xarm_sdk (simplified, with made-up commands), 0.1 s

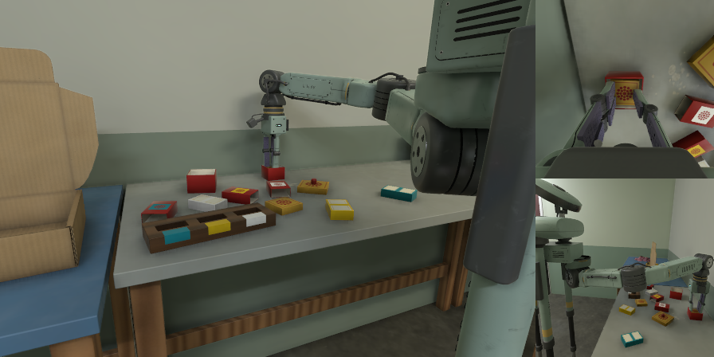R 844 -62 53, 0 0 -100, -99 10 0, 30. Base. Camera -1 411 245, 85 -46 -25, -47 -88 1
arm.set_servo_cartesian([844.2, -61.8, 53.1, -179.8, 0.1, -95.8])
arm.set_gripper_position(215)
base.move(0.0, 0.0, 0.0)

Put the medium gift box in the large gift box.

arm.set_servo_cartesian([844.2, -62.0, 53.9, -179.8, 0.1, -95.9])
arm.set_gripper_position(223)
base.move(-0.1, -0.1, 0.0)
